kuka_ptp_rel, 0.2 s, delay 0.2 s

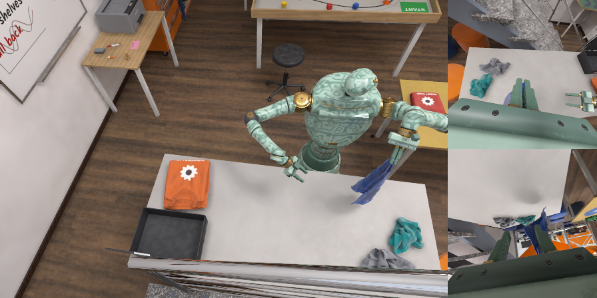R joints 80 70 -77 114 131 -55 -29, 470 -196 259, 23 75 -62, -96 29 -1, 50. L joints 131 40 -76 98 125 -109 82, 512 154 578, 68 -19 -71, -27 -96 1, 4. Torso joints 342. Base. Camera 1248 -392 1766, -51 -16 -85, -16 98 -9

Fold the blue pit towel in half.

L: GRIP(5.6)
